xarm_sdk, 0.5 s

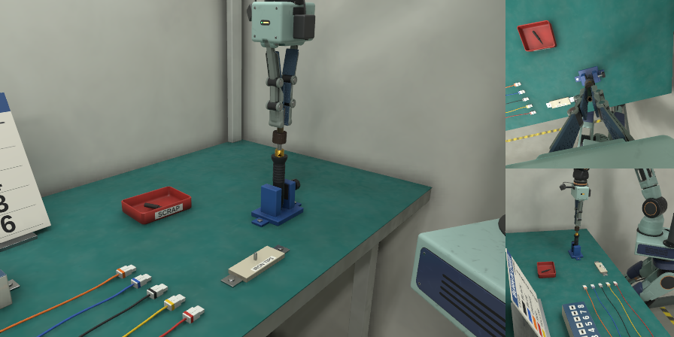R 406 217 192, 1 0 -100, 50 -87 1, 10. Camera -281 518 361, 88 -32 -34, -34 -94 1
arm.set_servo_cartesian([405.7, 217.4, 191.8, 179.6, -0.3, 30.0])
arm.set_gripper_position(63)

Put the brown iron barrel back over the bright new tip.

arm.set_servo_cartesian([405.1, 218.0, 168.7, 179.6, -0.4, 38.5])
arm.set_gripper_position(0)
